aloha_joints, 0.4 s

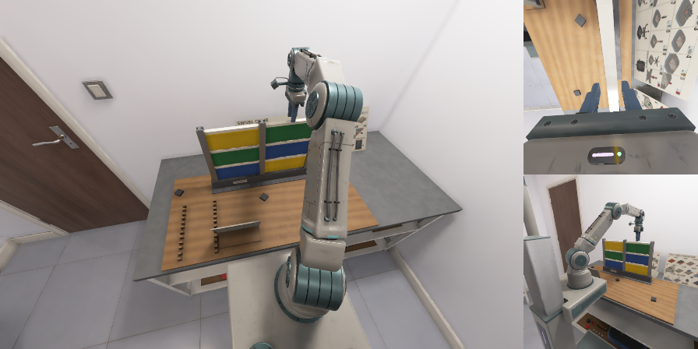R joints 21 41 16 57 -11 83 -97, 670 -139 430, -1 -1 -100, 100 0 -1, 36. Torso joints 607. Base. Head -11 49. Camera 0 135 855, 64 -13 -76, -20 -98 0
[0.361, 0.716, 0.284, 1.002, -0.192, 1.452, -1.692, 0.33, 0.607, 0.000, 0.000, 0.000, -0.199, 0.859]

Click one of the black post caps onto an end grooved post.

[0.476, 0.597, 0.281, 1.184, -0.196, 1.380, -1.810, 0.33, 0.607, 0.000, 0.000, 0.000, -0.197, 0.859]
